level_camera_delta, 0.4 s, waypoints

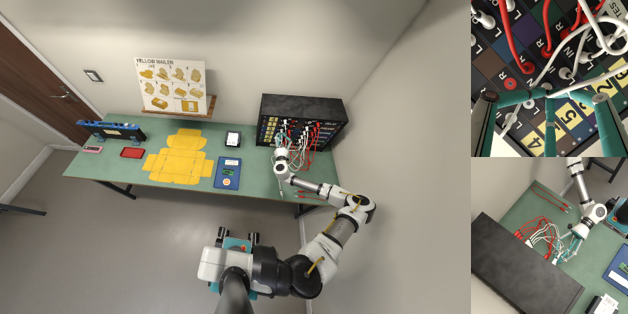R 297 825 655, 16 13 98, -93 34 11, 4, tips 0 -13 199, 6 3 199, -4 4 199. Base. Camera 1860, 0 86 51, 100 1 0

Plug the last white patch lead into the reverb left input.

R473483468475511512512t500498501i506505501m492502500 B500500500
